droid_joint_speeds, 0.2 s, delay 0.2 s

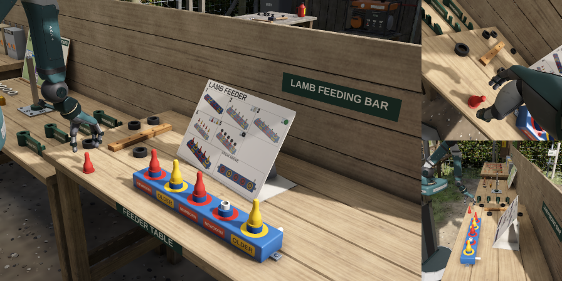R joints -24 35 144 -30 0, 381 162 96, -10 -4 -99, 91 41 -11, 63, tips 15 8 124, 24 87 126, 7 86 126. Torso joints 768. Base. Camera 168 -1169 698, 42 81 -41, 89 -45 1

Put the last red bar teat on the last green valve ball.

[0.00, 0.49, -0.18, -0.31, 0.00, 0.49, 0.001, 0.017, 0.000, 0.000, -0.008, 0.000, 0.000, -0.024, 0.000, 0.000, 0.000, 0.000, 0.00]
